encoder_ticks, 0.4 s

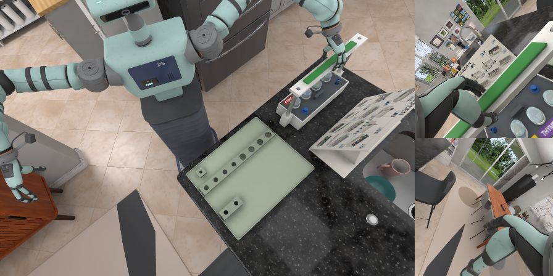R joints 79 110 -61 111 -111 81 -167, 414 -438 1315, 1 0 -100, 98 -18 1, 81, tips 13 -10 103, 18 89 104, 3 90 105. L joints 74 141 -101 95 135 -45 -7, 197 699 1200, -1 1 -100, -91 -41 0, 42, tips 13 -16 104, 20 -71 105, 5 -71 105. Torso joints 395. Base. Camera 715 137 1904, -44 -1 -90, 25 96 -13
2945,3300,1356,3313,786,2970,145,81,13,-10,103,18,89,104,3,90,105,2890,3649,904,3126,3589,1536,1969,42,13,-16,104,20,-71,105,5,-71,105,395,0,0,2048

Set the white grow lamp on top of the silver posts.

2945,3300,1356,3313,786,2970,145,81,13,-10,103,18,89,104,3,90,105,2885,3652,919,3125,3593,1523,1976,46,13,-15,104,20,-73,106,5,-72,105,395,0,0,2048
